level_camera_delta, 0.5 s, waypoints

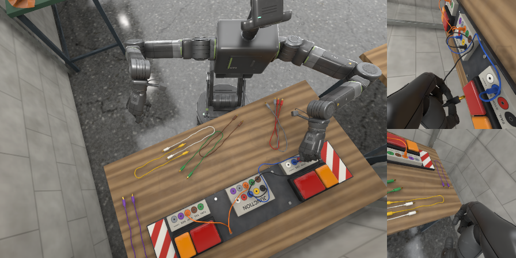R -249 740 314, 1 100 0, -42 0 -91, 15, tips 17 26 106, 17 68 108, 6 43 74, -10 40 67, -22 39 60. L 483 784 117, 50 69 -51, 72 0 70, 2, tips 17 -34 106, 18 -57 108, 7 -46 62, -10 -43 55, -22 -42 50. Base. Camera 1781, -3 95 31, 100 4 0

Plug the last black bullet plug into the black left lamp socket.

R500500500500500500499t500500500i500500499m500500499r500500500l501500499 L547537512468532477499t501488494i503513492m500500500r500500500l501501500
